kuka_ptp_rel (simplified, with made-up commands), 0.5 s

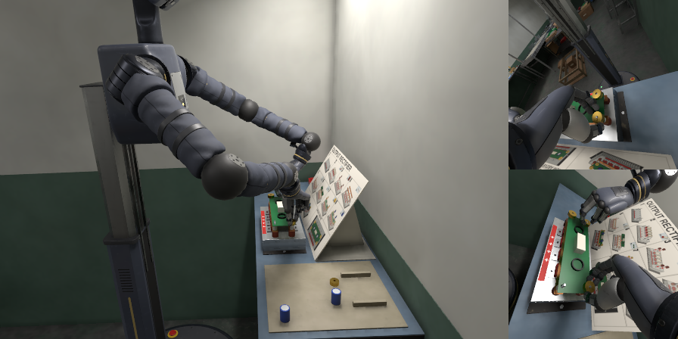R joints 50 35 -87 96 56 -38 -2, 454 -33 956, 0 0 -100, 40 92 0, 19, tips 15 29 124, 24 64 126, 6 62 126, -10 40 66, -21 39 59. L joints 54 32 -77 70 96 -91 -121, 447 183 959, 0 0 -100, 90 43 1, 26, tips 18 -26 124, 24 -67 125, 6 -68 125, -10 -43 56, -22 -42 51. Torso joints 924. Base. Camera 369 -1039 1475, -3 95 -32, 100 2 -4

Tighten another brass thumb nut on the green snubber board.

R: PTP_REL {A1 -8.24, A2 -0.42, A3 7.57, A4 4.67, A5 -21.64, A6 -7.57, A7 25.11}
R: GRIP(0.9)
R: SET_thumb({thumb_x 2.1, thumb_y 21.3, thumb_z -7.8})
R: SET_index({index_x -2.2, index_y -9.1, index_z -3.4})
R: SET_middle({middle_x -1.0, middle_y -9.5, middle_z -4.3})
R: SET_ring({ring_x 0.0, ring_y -0.1, ring_z -5.8})
R: SET_little({little_x 0.4, little_y 1.7, little_z -3.4})
L: PTP_REL {A1 -10.04, A2 13.30, A3 7.80, A4 15.44, A5 0.90, A6 27.80, A7 39.35}
L: GRIP(29.8)
L: SET_thumb({thumb_x -2.2, thumb_y 1.6, thumb_z 0.0})
L: SET_index({index_x -1.0, index_y -1.0, index_z 0.0})
L: SET_middle({middle_x 1.0, middle_y -0.9, middle_z 0.0})
L: SET_ring({ring_x 0.2, ring_y 4.8, ring_z 6.9})
L: SET_little({little_x 0.4, little_y 1.6, little_z 7.2})
